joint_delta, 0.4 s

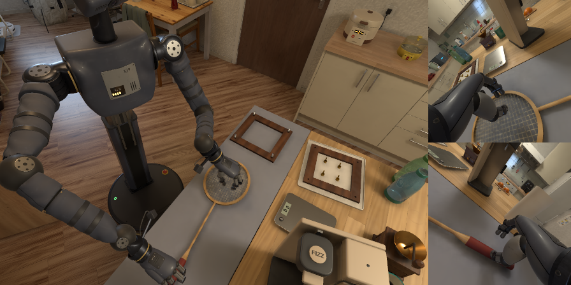R joints 87 29 -125 68 -133 8 -119, 712 -154 71, 21 11 -97, 87 44 24, 38, tips 15 20 124, 24 74 125, 6 73 125, -10 40 66, -22 39 60. L joints 24 17 -31 105 -11 -95 61, 565 194 87, 12 3 -99, -83 -54 -11, 24, tips 15 -27 124, 24 -67 125, 6 -66 125, -10 -41 66, -21 -39 60. Torso joints 835. Base. Camera 912 -212 967, -49 42 -76, 59 80 7

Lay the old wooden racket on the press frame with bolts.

R499500501499499500500501t500500500i500499500m500500500r500500500l501500499 L588400451386520470478501t500500500i500500500m501500500r500500500l500500500
